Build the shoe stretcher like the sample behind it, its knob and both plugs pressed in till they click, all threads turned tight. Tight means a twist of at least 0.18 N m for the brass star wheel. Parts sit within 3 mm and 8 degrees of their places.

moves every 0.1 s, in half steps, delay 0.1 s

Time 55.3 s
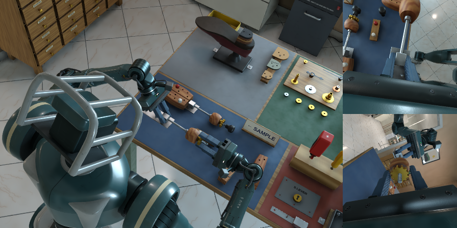C555 R540778420419499559509401510046e549800325 L513781440546582466441500420022e422771471

R500500500500500500483
hold
hold
hold
hold
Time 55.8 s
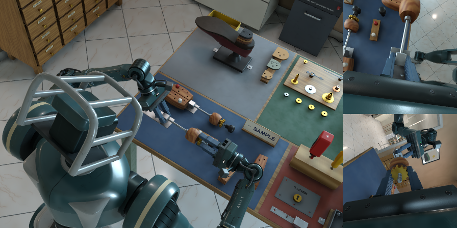C555 R540778420419499559509401510034e549800325 L513781440546582466441500420022e422771471

R500500500477500518500
R500500500443500544494e524476481
R501500498418500561500
R501500498412500565500
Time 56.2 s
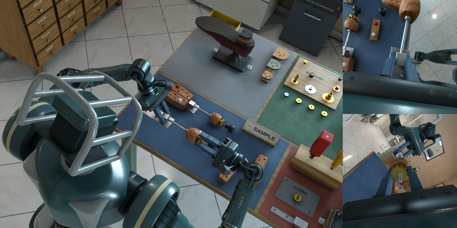C555 R540778420419498559523407530034e551798324 L513781440546582466441500420022e422771471

R501500498412500567500
R501500498410500566500
R501500498410500566500
R501500498412500565500
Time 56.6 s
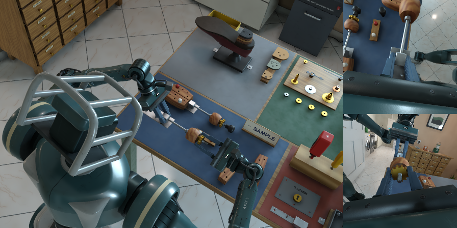C555 R540778420419498559555465575034e558791319 L513781440547582466441500419022e422772471

R503500499426500555500
R503500499450500536500
R503500499466502524500
R503500499469502521500
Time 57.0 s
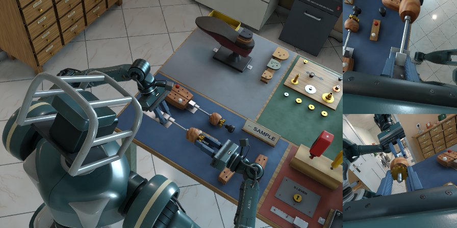C555 R540778420419498558555529578034e563784316 L513781440547582466441500419022e422772471

R503500499469500521500
R502500501471500522500
R502500501457502532500e515474493
R503500499432502551500
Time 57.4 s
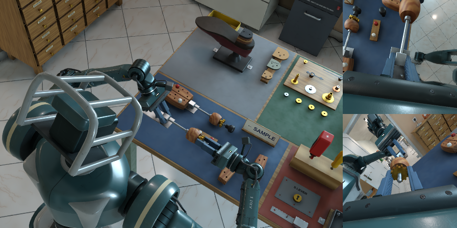C555 R540778420419498558548555569034e564781315 L513781440547582466441500419022e422772471

R504500499415502562500
R504500499410500566500
R504500499410500564500
R503500497412500565500
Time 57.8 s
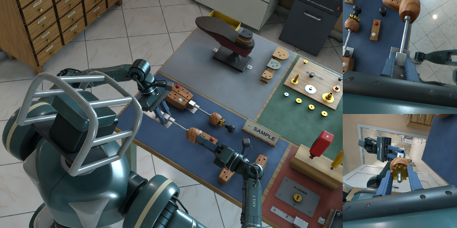C555 R539778420419498559514596524034e569774314 L513781440547582466441500419022e422772471

R503500497427502553500
R504500499449502538500
R504500499464500526500
R504500499469500521500
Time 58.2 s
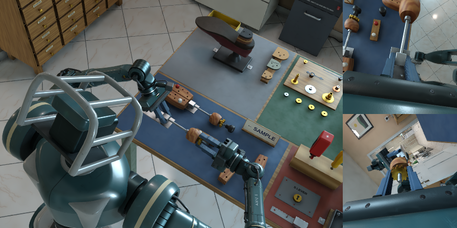C555 R539778420419498559477593471034e571769314 L513781440546582466441500419022e422771471

R505500498471500522500
R503502497471500522500
R504502499455502533500
R504500499433502549500
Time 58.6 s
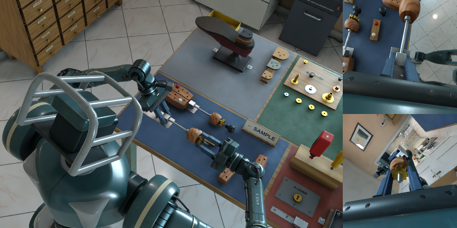C555 R539778420419498558463579451034e572767314 L513781440546582467441500419022e422771471

R505500498418500561500
R505500498412500567500
R505500498410502566500
R505500498410502566500
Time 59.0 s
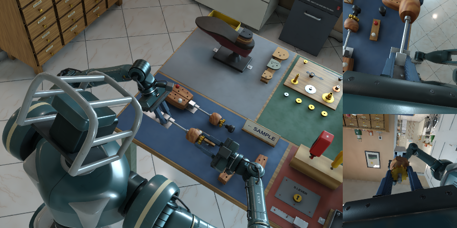C555 R539778420419498558442520421034e573763315 L513782440546582466441500419022e422771471

R504502499410502566500
R504502499412502567500
R505502498412502567500
R505500498412500567500
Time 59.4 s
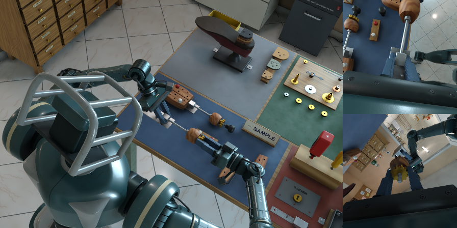C555 R539778420419498559453442434034e575760315 L513781440546582466441500420022e422771471

R505500498412500567500
R503500497412500567500
R503500497434500549500
R503500497469500523500
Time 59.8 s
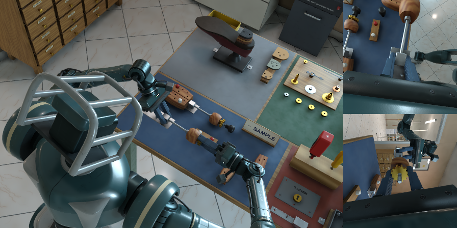C555 R539778420419498559494401489034e575757316 L513781440546582466441500420022e422771471

hold
hold
R500500500500500500500
hold
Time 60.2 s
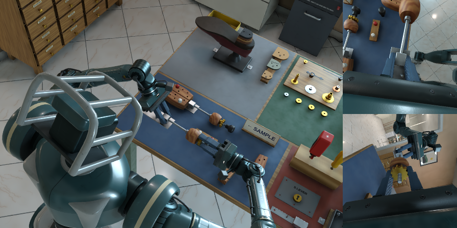C555 R539778420419498559505400504033e576757316 L513781440546582466441500420022e422772471

hold
hold
R500500500500500500500
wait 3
R501500498501500498512
hold
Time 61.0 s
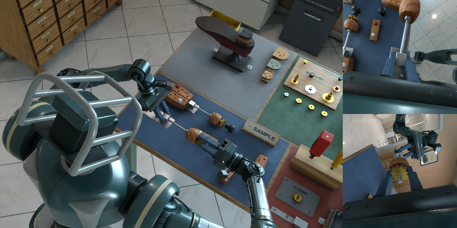C555 R539778421419498559505400505033e576757316 L513781440546582466441500420022e422772471

hold
hold
R498500499503500499500
R501500498531500479500
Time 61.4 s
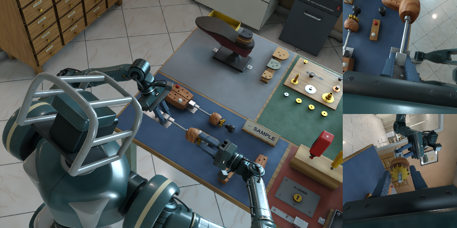C555 R539778420419499559505400504045e576757316 L513781440546582466441500420022e422772471

R503498497565500452500
R503500499583498437500
R502500501588498433500
R500500500589500431500
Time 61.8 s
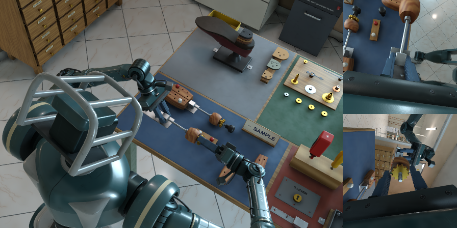C555 R540778420419498559472413459046e575758315 L513781440546582466441500420022e422771471

R498500499591500432500
R498500499588500433500
R500500500588500433500
R500500500589500431500
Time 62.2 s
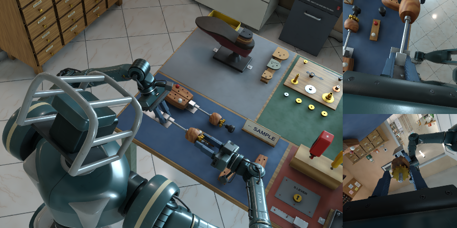C555 R540778420419498559443478421046e574761315 L513781440546582466441500420022e422771471

R498500499591498432500
R498498499591498432500
R500500500588500433500
R499500502588500433500
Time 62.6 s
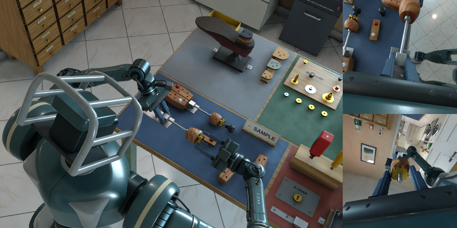C555 R540778420419498559451558434046e572765314 L513781440546582466441500420022e422771471

R497500501590500434500
R498500499590500434500
R498500499588500433500
R500500500589500431500
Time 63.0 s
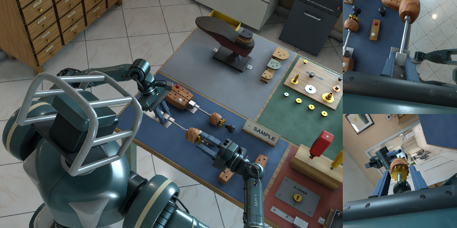C555 R540778420419498559491599491046e570771314 L513781440546582466441500420022e422771471

R499500502591500432500
R497500501590498434500
R498500499588498433500
R498498499588500433500
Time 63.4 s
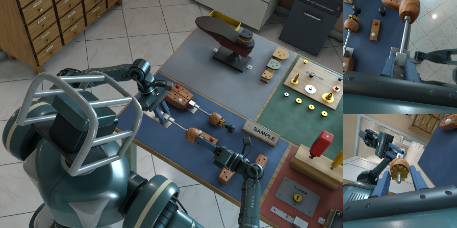C555 R540778420419498559537576553046e566779315 L513781440546582466441500420022e422771471

R497498501590500434500
R499500502590498434500
R500500500588498433500
R498500499590500434500
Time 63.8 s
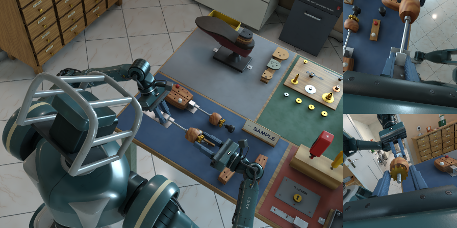C555 R540778420419499559559503581046e561787317 L513781440546582466441500420022e422771471

R498498499590500434500
R497500501588500435500
R499500502588500435500
R500500500590498434500
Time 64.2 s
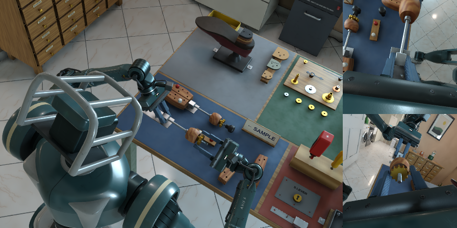C555 R540778420419498559542429556046e554796321 L513781440546582466441500420022e422771471

R500498500588498433500
R497498501562500454500
R498498499528500480500
hold
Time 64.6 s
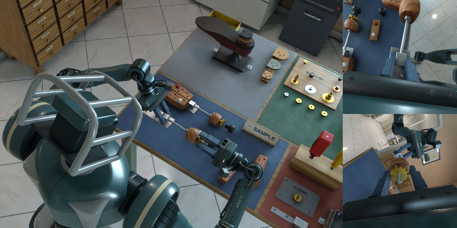C555 R540778420419498559508401508045e548802327 L513781440546582466441500420022e422771471

R500500500
R499500502500500500483
R500500500
hold
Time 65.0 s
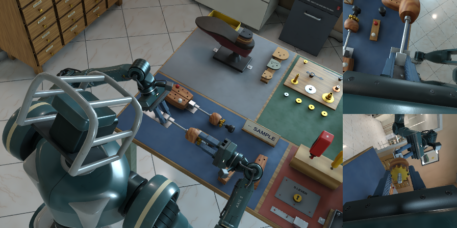C555 R540778420419498559507401507037e548802327 L513781440546582466441500420022e422771471

hold
R500500500497500501500
R500500500472500520494
R500500500438500546500
R501500498418500561500
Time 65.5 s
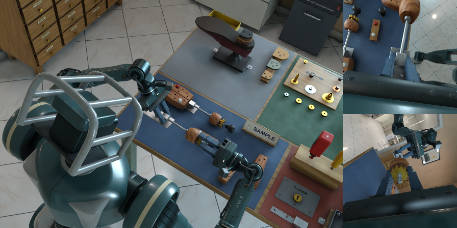C555 R540778420419498559518404522033e550800325 L513781440546582466441500420022e422772471

R501500498412500565500
R501500498410500566500
R501500498409500568500
R501500498410500566500e536456476
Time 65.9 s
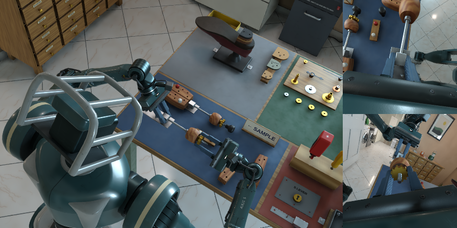C555 R540778420419498559550445567033e554795321 L513781440547582466441500420022e422772471

R503500499410500564500
R503500499410500564500
R503500499410500564500
R503498499427502553500
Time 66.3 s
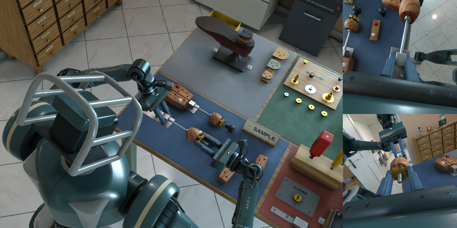C555 R539778420419498558556525579033e561786317 L513781440547582466441500419022e422772471

R503498499452502536500
R503500499466502524500
R503500499469500521500
R504500499471500522500
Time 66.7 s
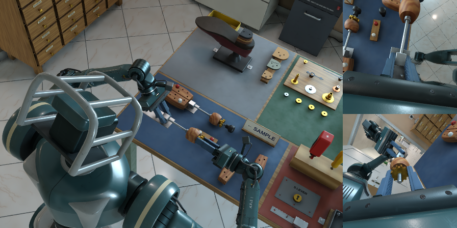C555 R539778420419498559541570559033e565781315 L513781440547582466441500419022e422772471

R504500499469500521500
R504500499452502534500
R503500499429502552500
R503500499415502562500
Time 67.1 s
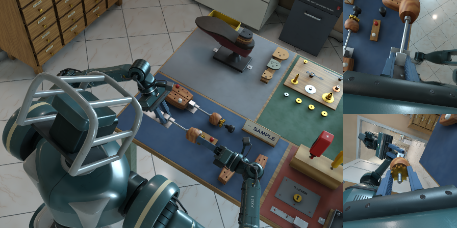C555 R539778420419498558525590537033e567778315 L513781440547582466441500419022e422772471

R504498499412500565500
R504500499427500553500
R504500499452502536500
R504500499466502524500
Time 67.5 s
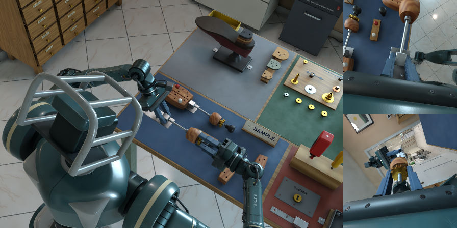C555 R539778420419498558482596478033e570771315 L513781440547582466441500419022e422772471

R504500499469500521500
R505500498469500521500
R503500497469500521500
R503500497455500533500
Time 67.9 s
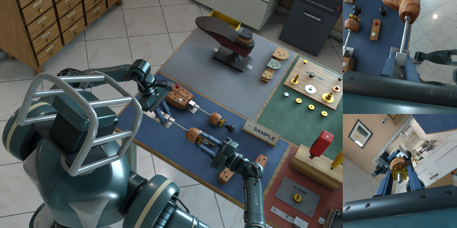C555 R539778420419498559466583456033e571769314 L513781440546582467441500419022e422772471

R504500499429500552500
R504500499415500564500
R505500498412502567500
R505500498412502565500
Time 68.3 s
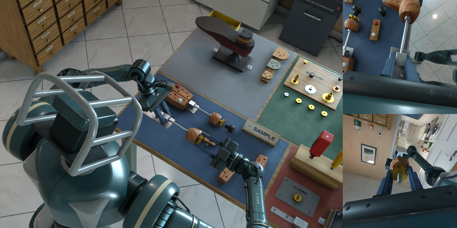C555 R539778420419498558445538425033e573765315 L513781440546582466441500419022e422771471

R505500498412500565500
R504500499409500568500
R504502499410500566500
R505500498410502566500
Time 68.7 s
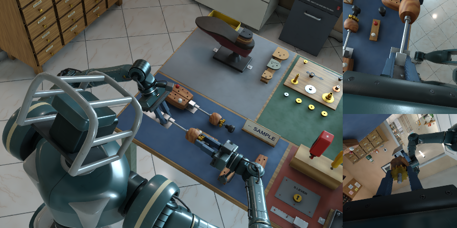C555 R539778421419498559448458426033e574762315 L513781440546582466441500419022e422771471

R505500498412502567500
R505500498412502567500
R505500498412500567500
R505500498438500546500
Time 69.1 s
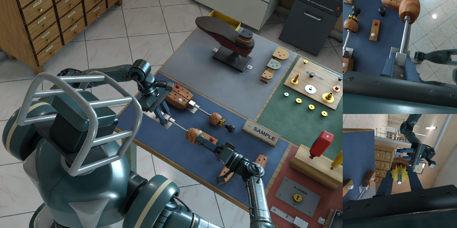C555 R539778421419498559484405475033e575758316 L513781440546582466441500420022e422772471

R503500497472500520500
R503500497494500504500
hold
R500500500500500500500
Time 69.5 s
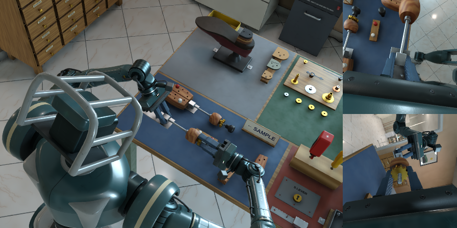C555 R539778421419498559505400504033e575757316 L513781440546582466441500420022e422772471

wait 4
R500500500500500500500
hold
hold
hold
R501500498501500498513
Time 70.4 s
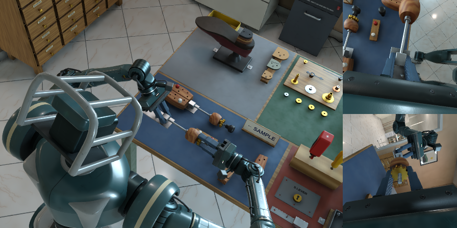C555 R539778421419498559506400504033e575757316 L513781440546582466441500420022e422772471

hold
hold
hold
R509498492503500499500
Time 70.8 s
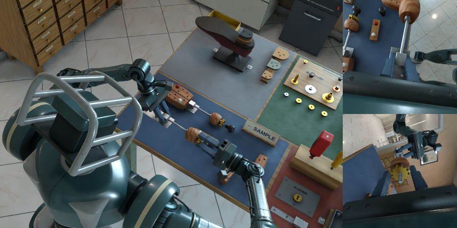C555 R539778421419499559505400504046e575757316 L513781440546582466441500420022e422771471

R534498474503498499500
R556506466503498491500
R558520478505498468500
R550528496508496446500
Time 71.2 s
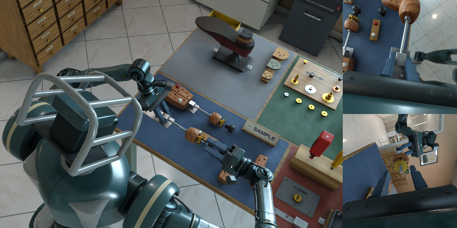C555 R549780416419506559494400502046e575755313 L513781440546582466441500420022e422771471

R538532511510490434500
R528534518509486429500
R523532520508482429500
R519530519507478430500
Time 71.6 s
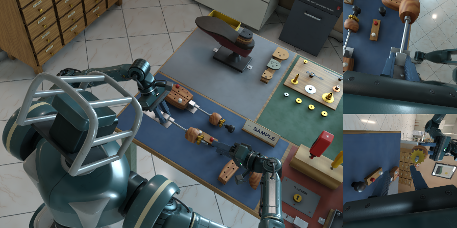C555 R555787419426541553447416491046e577753317 L513781440546582466441500420022e422771471

R517530518504472432500
R518530517502468433500
R519528517499464434500
R519526517497462435500
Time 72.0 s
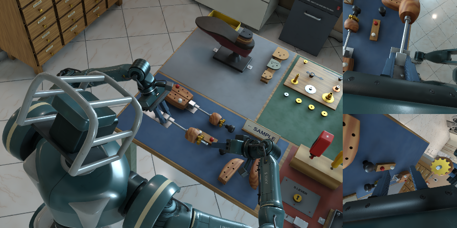C555 R558793422441569542419446475046e578753323 L513781440546582466441500420022e422771471

R519526517494458439500
R519524517490454442500
R519524517487454445500
R521526518482452447500
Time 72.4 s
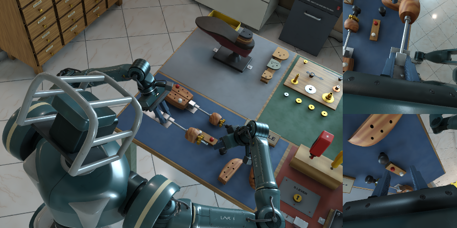C555 R563799427471593521418486445046e580752340 L513781440546582466441500420022e422771471

R522528516478450452500
R520530515478454459500e493492570
R514536509483468471500e493492551
R507534504489480482500e494502530
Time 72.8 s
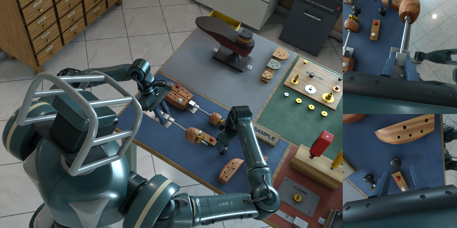C555 R567805430495600503436499423046e579751351 L513781440546582466441500420022e422771471

R504520501
hold
hold
hold
R501520504500500500500
